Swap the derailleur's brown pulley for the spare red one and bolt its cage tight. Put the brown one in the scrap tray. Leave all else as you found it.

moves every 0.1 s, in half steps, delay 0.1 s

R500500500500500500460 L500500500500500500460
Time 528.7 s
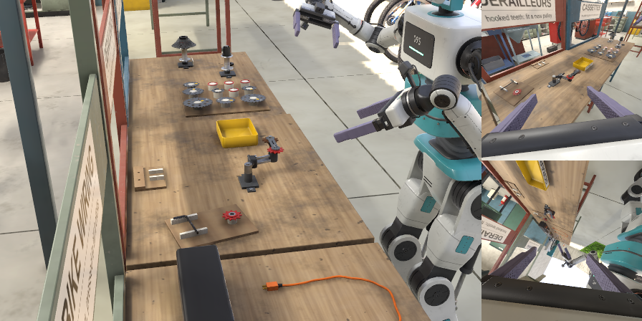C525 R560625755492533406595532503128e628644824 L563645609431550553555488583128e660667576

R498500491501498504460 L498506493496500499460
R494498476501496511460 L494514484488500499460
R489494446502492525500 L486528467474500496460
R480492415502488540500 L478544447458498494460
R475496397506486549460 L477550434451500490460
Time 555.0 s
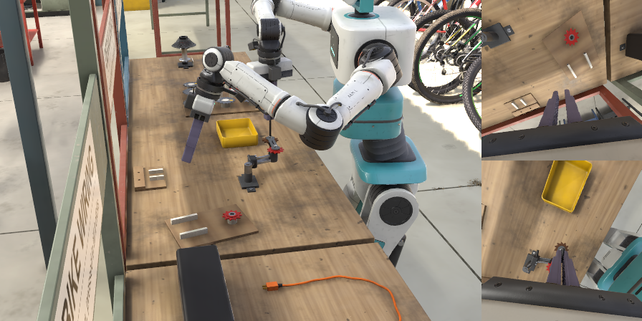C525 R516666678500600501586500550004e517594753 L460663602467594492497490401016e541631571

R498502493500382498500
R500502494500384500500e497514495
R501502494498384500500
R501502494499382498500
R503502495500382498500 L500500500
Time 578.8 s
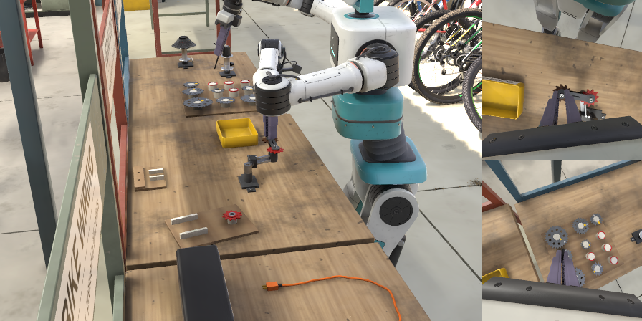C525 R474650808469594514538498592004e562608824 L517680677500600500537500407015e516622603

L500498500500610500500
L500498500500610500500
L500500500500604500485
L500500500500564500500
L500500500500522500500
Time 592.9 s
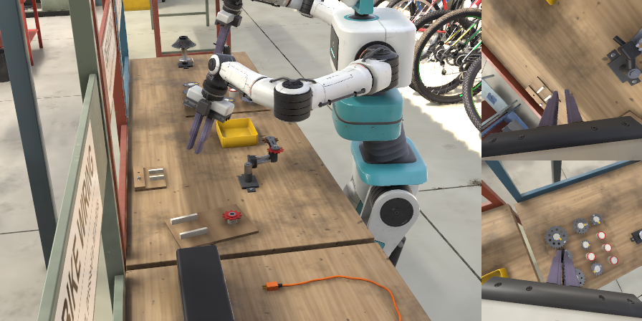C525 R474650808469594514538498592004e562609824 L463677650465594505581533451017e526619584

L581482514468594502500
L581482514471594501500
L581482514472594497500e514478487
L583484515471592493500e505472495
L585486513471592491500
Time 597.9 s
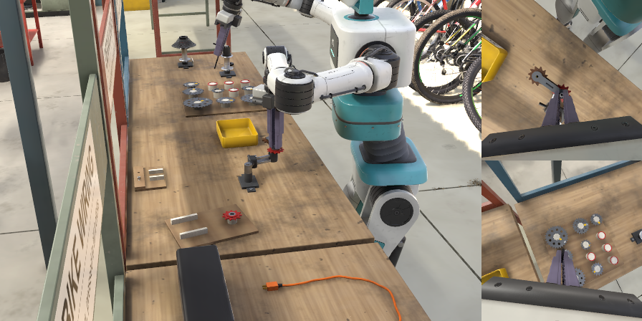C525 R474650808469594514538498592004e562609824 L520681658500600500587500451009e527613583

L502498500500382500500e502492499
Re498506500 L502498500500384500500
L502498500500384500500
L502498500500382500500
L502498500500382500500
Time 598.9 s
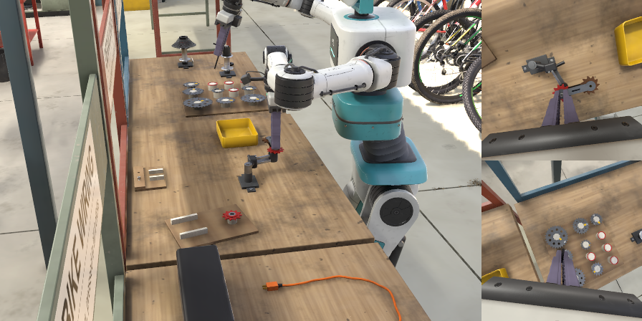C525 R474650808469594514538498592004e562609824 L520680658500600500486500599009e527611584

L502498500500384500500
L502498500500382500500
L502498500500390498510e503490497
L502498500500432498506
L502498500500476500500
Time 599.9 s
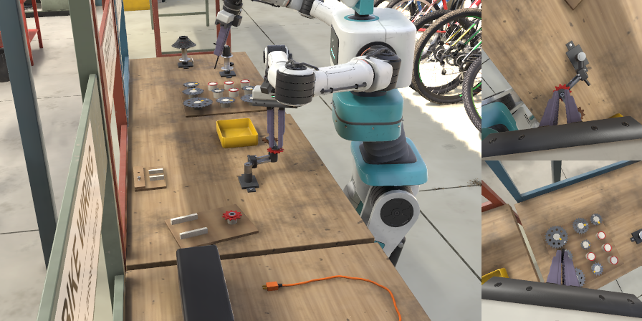C525 R474650808469594514538498592004e562610824 L521680658500600500403500524015e527609584

L500500500500588500500
L500502500500606500500
L500502500500608500500
L500500500500608500500e501498496
L500500500500608500500
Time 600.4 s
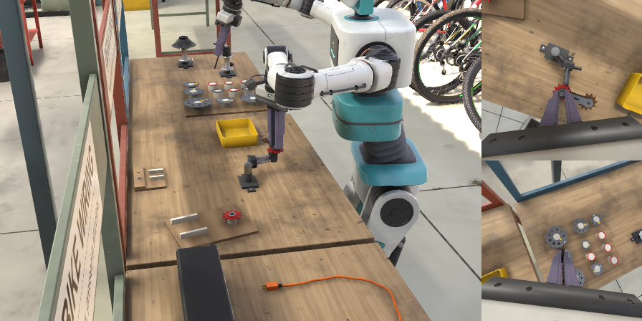C525 R474650808469594514538498592004e562610824 L521680659500600500445500584015e527611584

L500500500500610500500
L500500500500610500500
L498500500502608500500
L500500500502608500500e502500499
L500500500500608500500
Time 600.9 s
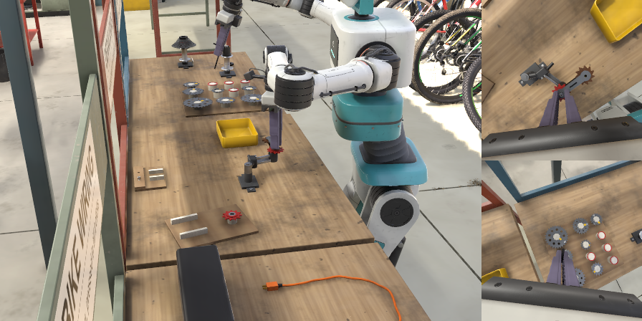C525 R474650808469594514538498592004e562610824 L520680659500600500544500590015e527612583

L500500500500610500500
L500502500500610500500
L500500500500608500500
L500500500500608500500e500496498
L500500500500608500500
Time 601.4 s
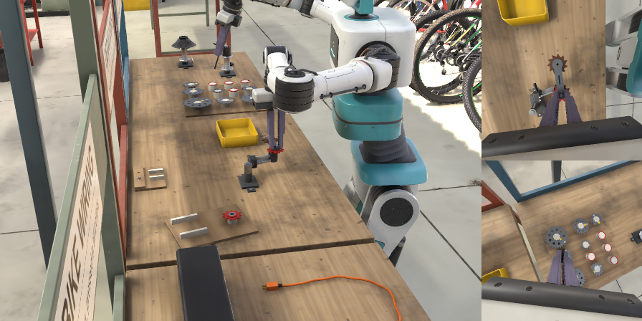C525 R474650808469594514538498592004e562609824 L521680659500600500600500509015e527613584

L500500500500610500500
L500500500500610500500
L500500500500608500500
L500500500500608500500e500496498
L500500500500610500500
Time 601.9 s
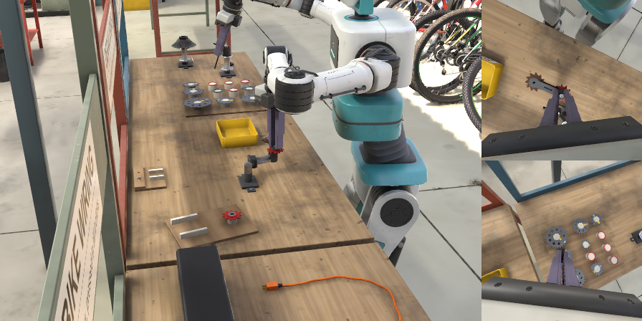C525 R474650808469594514538498592004e562610824 L521680658500600500559500419015e526614584

L500500500500610500500
L500500500500608500500
L500500500500600500485
L500500500500564500500
hold
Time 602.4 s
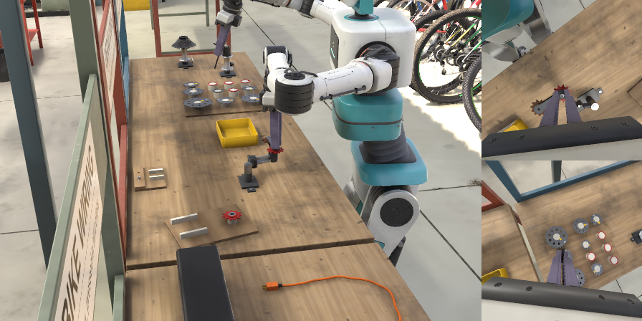C525 R474650808469594514538498592004e562610824 L521680659500600500463500407015e526615584

hold
hold
hold
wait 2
L501500502500454500500e500492498
Re500498500 L501500502500408500500
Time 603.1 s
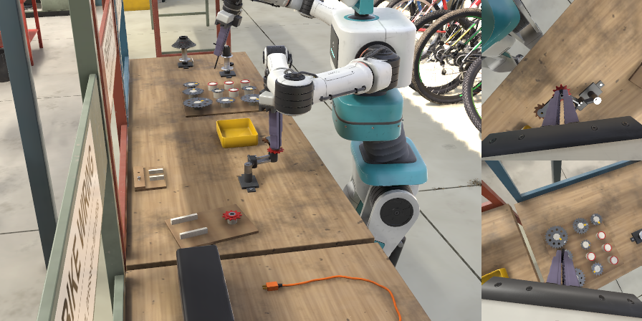C525 R474650808469594515538498592004e562610824 L520680658500600500458500409009e526615584

L501500502500392500500
L501500502502392500500
L502500500502390500500
L502500500500390500500
L502500500500392498500
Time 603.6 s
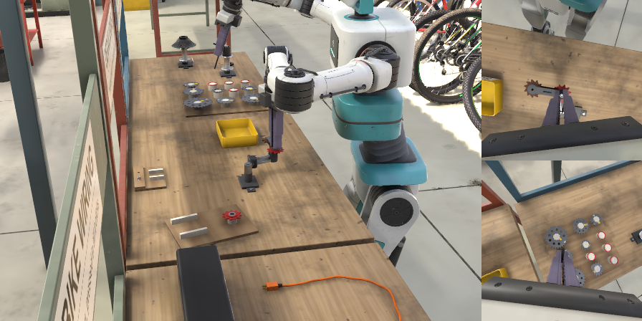C525 R474650808469594514538498592004e562609824 L520680658500600500555500417009e527613584

L502500500500392498500
L502500500500390500500e500494498
L502500500500390500500
L502500500500392500500
L502500500500392500500
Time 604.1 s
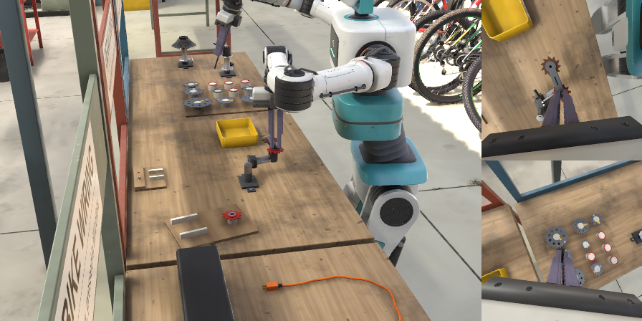C525 R474650808469594514538498592004e562609824 L520680659500600500600500504009e526613584

L502500500500392500500e500494498
L502498499500392498500
L502498499500390498500
L504498501500390500500
L504498501500392500500e500492502
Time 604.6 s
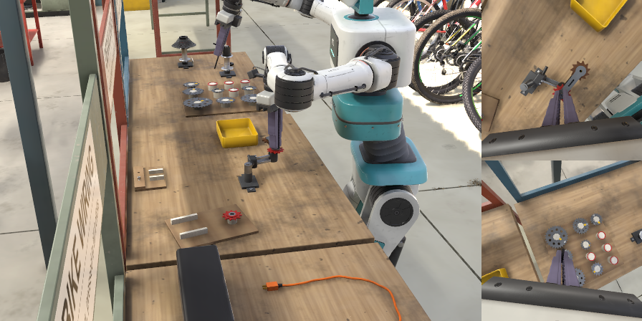C525 R474650808469594514538498592004e562609824 L520680658500600500548500588009e527612583

L504498501500392498500
L504498501500392498500
L504498501500392498500
L504498501500390498500e502490499
Re500500500 L504498501500390500500
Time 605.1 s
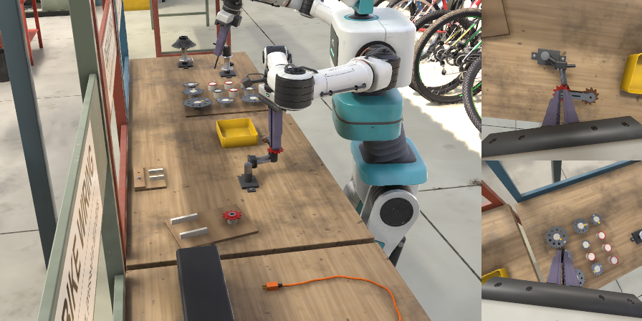C525 R474650808469594515538498592004e562609824 L520680658500600500450500586009e527611584

L504498501500392500500
L503498503500400498510
L503498503500436498506
hold
hold
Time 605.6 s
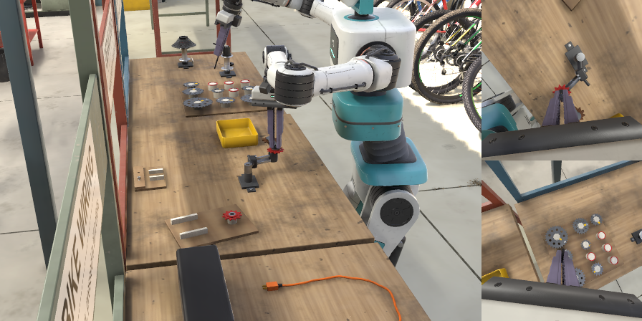C525 R474650808469594515538498592004e562609824 L520680658500600500403500524018e527609584

L500500500502508500500
L498502500502546500500
L500500500500586500500
L500500500500604500500
L500500500500608500500
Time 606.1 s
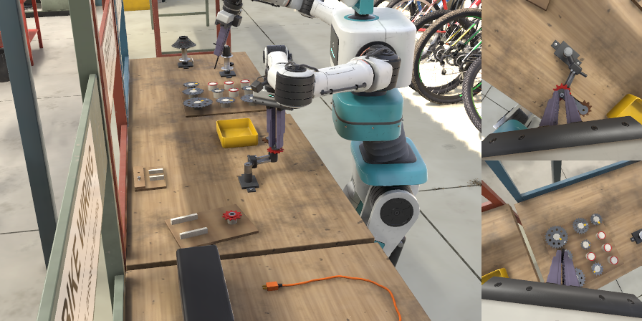C525 R474650808469594514538498592004e562609824 L521680659500600500422500563015e527610583

L500500498500610500500e500502502
L500500500500610500500
L500502500500608500500
L500502500500608500500e500498498
L500500500502610500500
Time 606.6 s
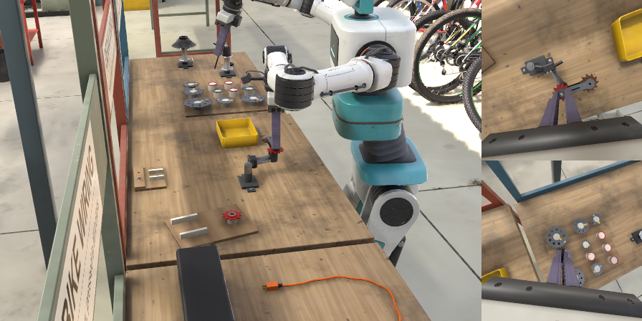C525 R474650808469594514538498592004e562609824 L521680658501600500514500599015e527612584

L500500500502610500500
L500500500500608500500
L500500500500608502500
L500500502500610500500e498502500
L500500500500610500500
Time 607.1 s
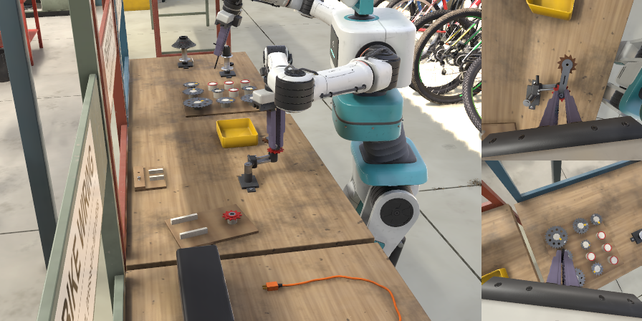C525 R474650808469594514538498592004e562609824 L521680659500600500592500539015e527613583

L500500500500608500500
L500502500500608500500
L500500500500608500500e500500502
L500500500500608500500
L500500500500610500500
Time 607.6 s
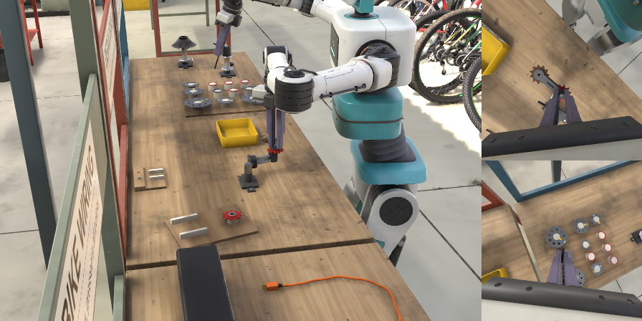C525 R474650808469594514538498592004e562609824 L520680659500600500581500441015e526613584

L500500500500610500500
L500498500500608500500e500500500
L500500500500608500500
L500500500500608500500
L500500500500602500485e500498500
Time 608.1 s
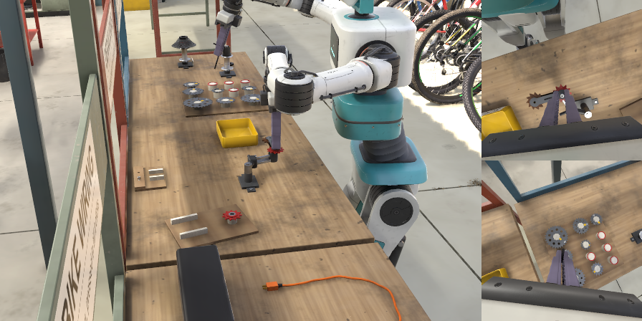C525 R474650808469594514538498592004e562609824 L521680659500600500491500400015e526614584

L500500500500564500500
L500500500500522500500
hold
hold
hold
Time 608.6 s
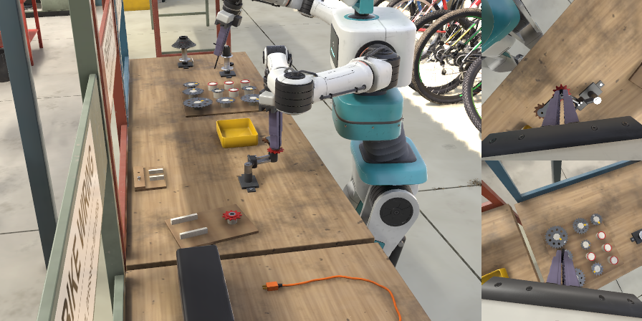C525 R474650808469594514538498592004e562609824 L520680658500600500454500411009e526614583

hold
hold
L501500502500454500500
L501500502500408500500
L501500502502392500500
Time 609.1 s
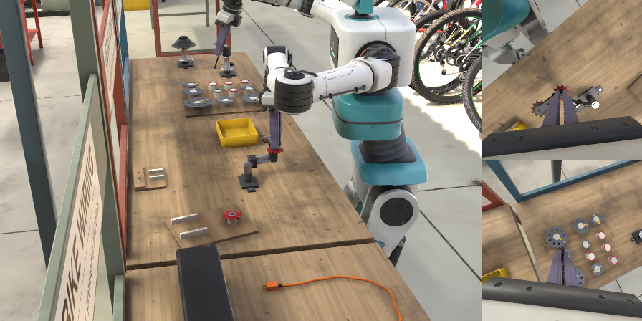C525 R474650808469594515538498592004e562609824 L520680658500600500476500403008e526614584

L501500502502390500500e503492497
L501500502500390500500
L501500502500392498500
L501500502502392499500
L502500500502392500500
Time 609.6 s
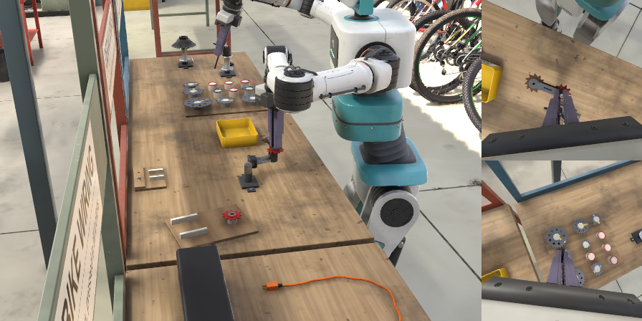C525 R474650808469594515538498592004e562610824 L520680658500600500571500429008e526613584

L502500500500392500500e500494500
L502500500500390500500
L502500500500390500500
L502500500500392498500
L502500500500392498500e503492497
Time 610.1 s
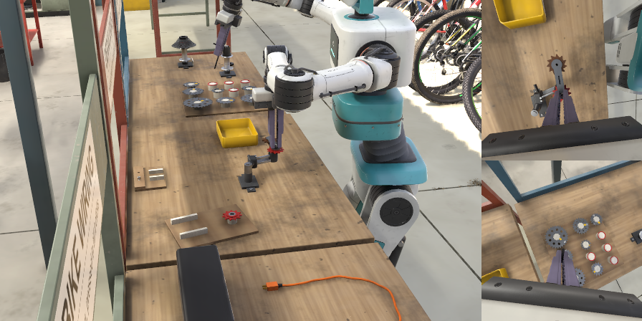C525 R474650808469594514538498592004e562609824 L520680659500600500597500525008e526613584

Re500500500 L502500500500392500500
L502500500500390500500
L502500500500390500500
L502500500500392500500
L502500500500392500500
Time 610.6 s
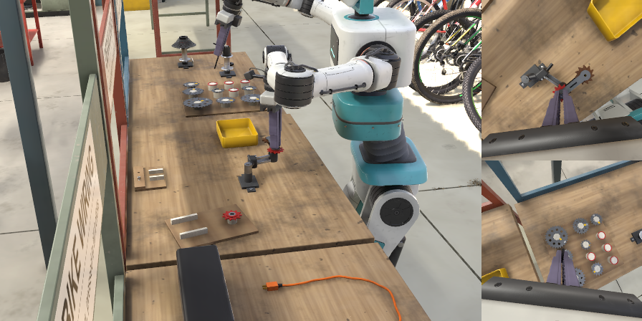C525 R474650808469594515538498592004e562609824 L520680658500600500529500596008e526611584

L502500500500390500500
L502500500500390500500
L502498500500392500500
L501498502500392498500e500494500
L501498502500392498500
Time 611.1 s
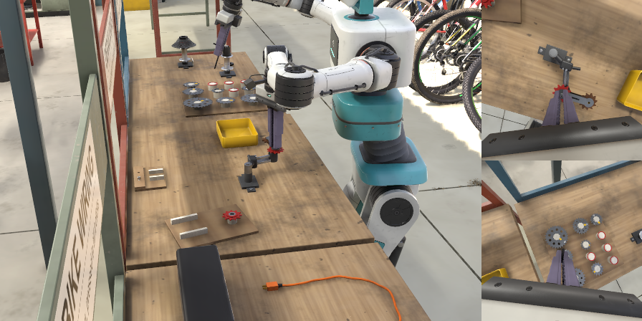C525 R474650808469594515538498592004e562609824 L520680658500600500433500574008e527611584

L501498502500398500510
L501498502500436500507
hold
hold
L500502498500508500500
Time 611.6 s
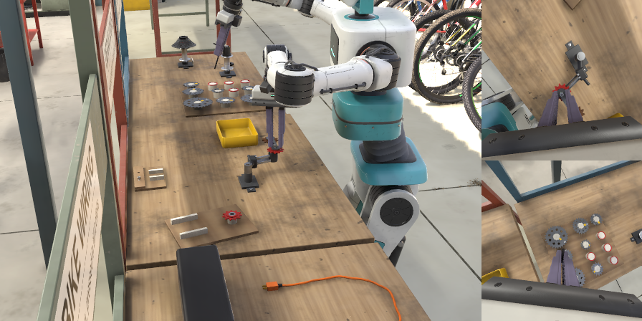C525 R474650808469594514538498592004e562609824 L520680659500600500403500524018e526610584

L500502498500546500500
L500500500500586500500e500502498
L500500500500604500500
L500500500500608500500
L500500500500610500500e500500498
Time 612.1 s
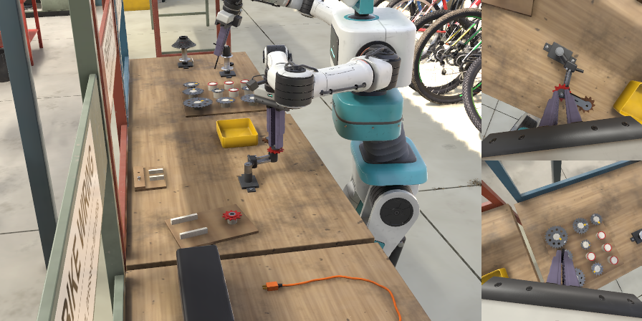C525 R474650808469594514538498592004e562609824 L520680658500600500437500577015e527611584

L500500500500610500500
L500500500500608500500
L500502500500608500500
L500502500502608500500e502502500
L500500500502610500500
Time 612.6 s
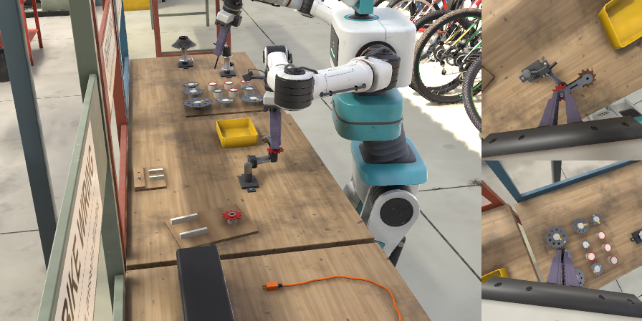C525 R474650808469594514538498592004e562609824 L520680658500600500534500594015e526612584

L500500500500610500500
L500500500500608500500
L500500500500608500500e500502502
L500500500500608500500
L500500500500610500500
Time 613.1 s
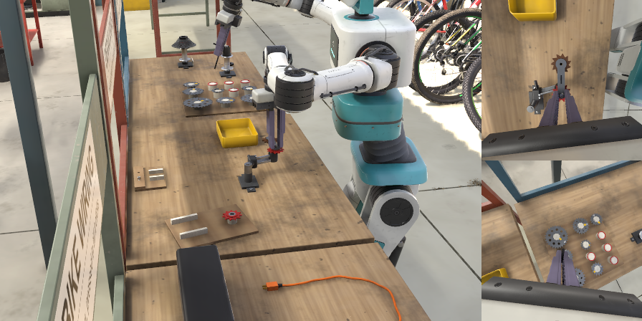C525 R474650808469594514538498592004e562609824 L520680658500600500598500519015e527613583

L500500500500610500500e500498500
L500500500500608500500
L500500500500608500500
L500500500500610500500
L500500500500610500500
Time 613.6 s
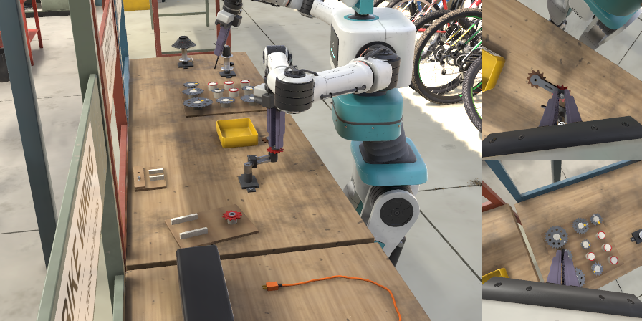C525 R474650808469594514538498592004e562609824 L520680659500600500567500426015e527613583

L500500500500608500500e500496498
L500500500500608500500
L500500500500608500500
L500500500500602500485
L500500500500564500500
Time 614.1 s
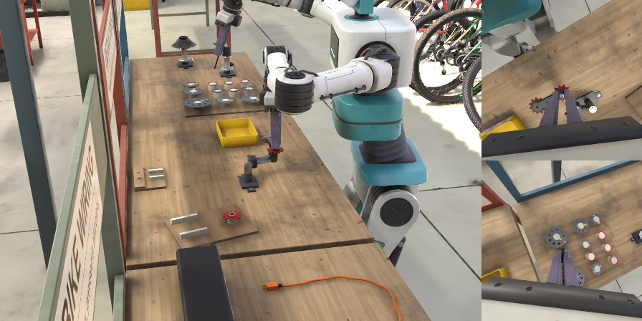C525 R474650808469594514538498592004e562609824 L520680658500600500472500404015e527614583

hold
hold
L500500502500500500500
hold
hold
L500500502500454500500
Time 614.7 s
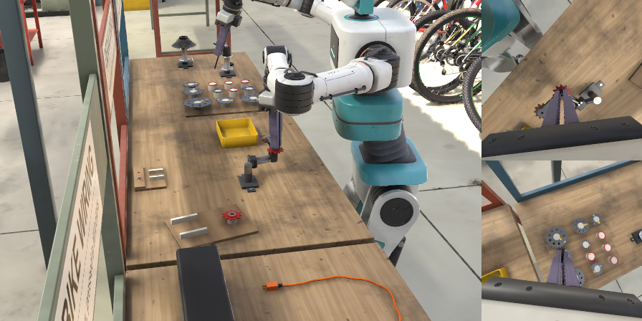C525 R474650808469594515538498592004e562609824 L520680658500600500454500411009e526614584

L500500502500408500500e500494500
L500500502500392500500
L500500502500390500500
L500500502500390500500
L500500502500392500500e500492500
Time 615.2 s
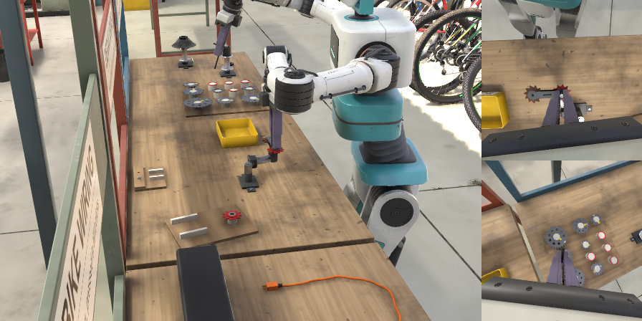C525 R474650808469594514538498592004e562609824 L520680658500600500537500407009e526614584

L500500502500392500500
L500500500500390500500
L500500500500390500500
L500500500500392500500
L500500500500392500500e500494502
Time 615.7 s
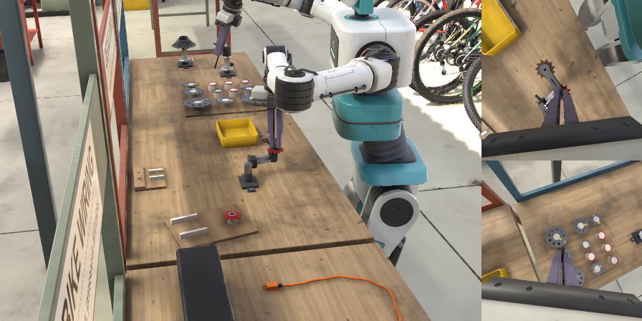C525 R474650808469594514538498592004e562609824 L520680659500600500599500484009e526613584

L500500500500390500500
L502500500500390500500
L502500500500392500500e502494500
L502500500500392500500
L502500500500392500500
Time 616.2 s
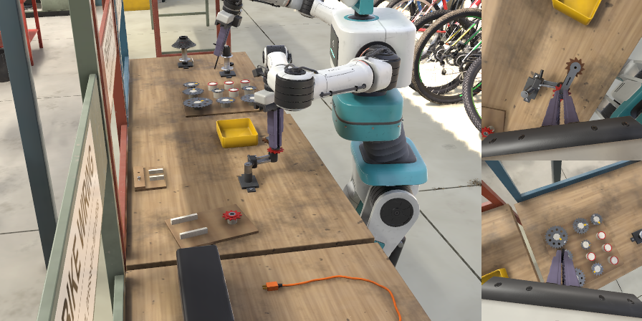C525 R474651808469594514538498592004e562609824 L520680658500600500565500576009e527612584

L502500500500392500500
R500500500 L502500500500392498500
L502500500500390498500e500494502
L502500500500390500500
L502500500500392500500
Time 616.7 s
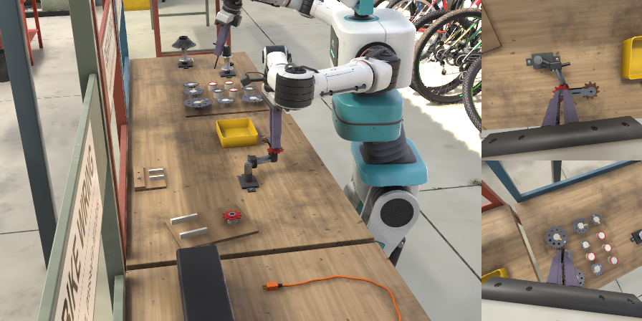C525 R474650808469594514538498592004e562610824 L520680658500600500468500595009e527611583

L501500502500392498500
L501500502500392498500e500494502
L502500500500398500510
L501500502500436500507
L501500502500478500500
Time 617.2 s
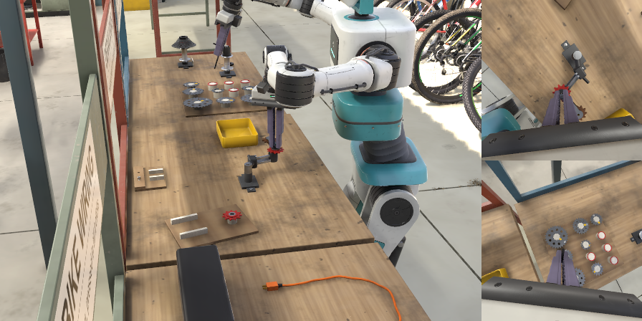C525 R474650808469594514538498592004e562609824 L520680658500600500404500528009e527610583

hold
hold
hold
L499498498500508500500
L499498498498542501500
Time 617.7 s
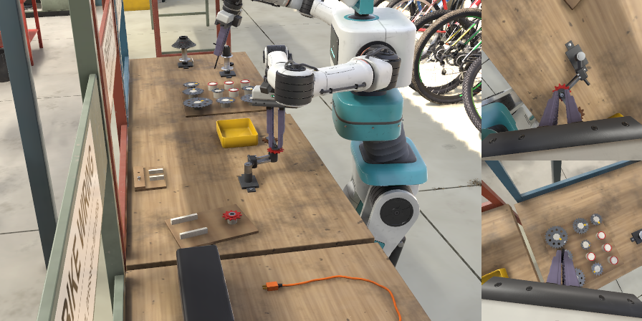C525 R474650808469594514538498592004e562609824 L520680659500600500403500525016e527610584

L500500500495578503500
L500502500493596504500e491496510
L500500500495600505500
L500500502496600507500
L500500502496600507500
